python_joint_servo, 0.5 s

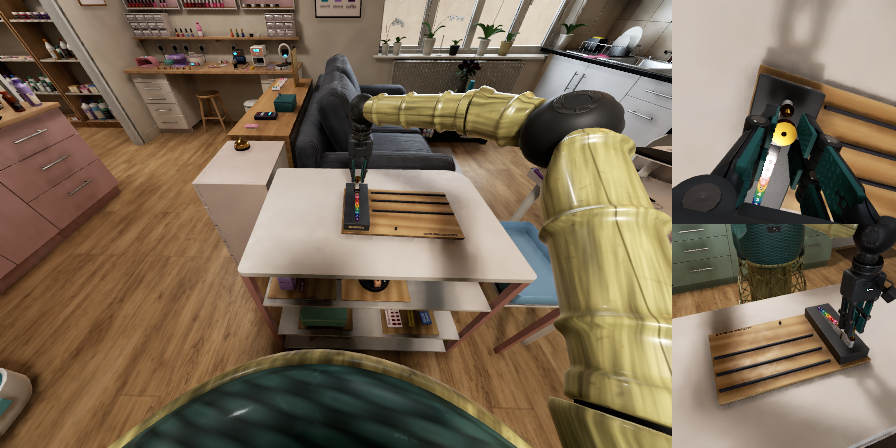R joints 109 6 66 69 -63 -78 -136, 859 128 112, -1 -1 -100, 20 -98 0, 22. Torso joints 466. Camera 129 21 577, 69 18 -70, 26 -97 0
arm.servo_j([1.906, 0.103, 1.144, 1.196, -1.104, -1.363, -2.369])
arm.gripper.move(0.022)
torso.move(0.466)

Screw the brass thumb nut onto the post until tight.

arm.servo_j([1.898, 0.088, 1.142, 1.158, -1.100, -1.370, -2.391])
arm.gripper.move(0.017)
